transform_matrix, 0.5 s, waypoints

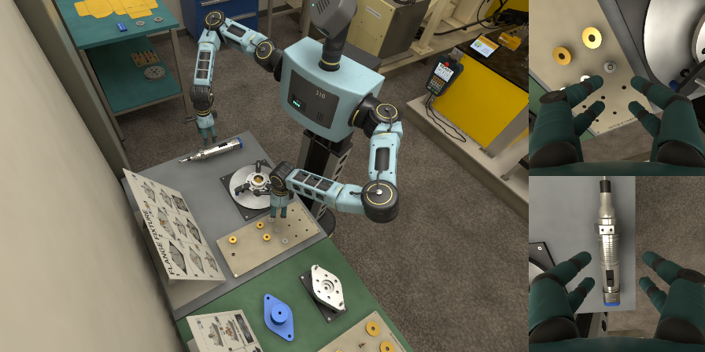R 317 -349 101, 0 0 -100, -36 -93 0, 59, tips 19 -38 131, 19 38 131, -19 37 131, -19 -38 131. L 358 99 75, 0 0 -100, -72 -69 0, 31, tips 18 24 130, 19 -24 131, -19 -24 131, -19 23 131. Base. Camera 845 428 1079, -45 -38 -81, -69 72 5
right matrix: 0.934 -0.357 -0.001 0.317 -0.357 -0.934 -0.001 -0.349 -0.001 0.001 -1.000 0.101; gripper: 0.059; thumb: 0.019 -0.038 0.131; index: 0.019 0.038 0.131; middle: -0.019 0.037 0.131; ring: -0.019 -0.038 0.131
left matrix: 0.695 -0.719 -0.005 0.358 -0.719 -0.695 0.000 0.099 -0.003 0.004 -1.000 0.075; gripper: 0.031; thumb: 0.018 0.024 0.130; index: 0.019 -0.024 0.131; middle: -0.019 -0.024 0.131; ring: -0.019 0.023 0.131
base: 0.000 0.000 0.000

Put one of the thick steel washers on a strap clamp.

right matrix: 0.934 -0.358 -0.001 0.317 -0.358 -0.934 -0.001 -0.349 -0.001 0.002 -1.000 0.101; thumb: 0.018 -0.038 0.131; middle: -0.019 0.038 0.131
left matrix: 0.784 -0.621 0.000 0.363 -0.621 -0.784 0.000 0.106 0.000 0.000 -1.000 0.015; thumb: 0.018 0.024 0.131; index: 0.019 -0.023 0.131; middle: -0.019 -0.023 0.131
